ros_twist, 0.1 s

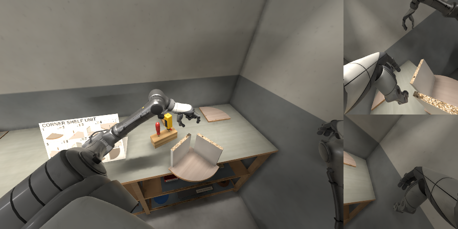R 685 -254 363, 43 -12 -90, 90 9 42, 48, tips 13 19 134, 25 83 135, 7 83 136, -11 84 131. L 560 240 275, 22 -28 -94, -58 73 -35, 42, tips 12 -11 131, 16 -91 132, 7 -47 80, -11 -43 71. Base. Head 36 39. Camera 115 48 717, 64 45 -62, 58 -81 0

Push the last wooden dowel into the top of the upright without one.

right_twist: {linear: {x: 0.032, y: 0.010, z: -0.017}, angular: {x: -0.01, y: 0.05, z: 0.00}}
right_gripper: {position: 0.048}
right_thumb: {thumb_x: 0.000, thumb_y: 0.000, thumb_z: 0.000}
right_index: {index_x: 0.000, index_y: 0.000, index_z: 0.000}
right_middle: {middle_x: 0.000, middle_y: 0.000, middle_z: 0.000}
right_ring: {ring_x: 0.000, ring_y: 0.000, ring_z: 0.000}
left_twist: {linear: {x: 0.030, y: 0.009, z: -0.017}, angular: {x: -0.01, y: 0.05, z: 0.00}}
left_gripper: {position: 0.042}
left_thumb: {thumb_x: 0.000, thumb_y: 0.000, thumb_z: 0.000}
left_index: {index_x: 0.000, index_y: 0.000, index_z: 0.000}
left_middle: {middle_x: 0.000, middle_y: 0.000, middle_z: 0.000}
left_ring: {ring_x: 0.000, ring_y: 0.000, ring_z: 0.000}
cmd_vel: {linear: {x: 0.122, y: 0.027}, angular: {z: 0.06}}
head: {pan: 0.00, tilt: 0.00}
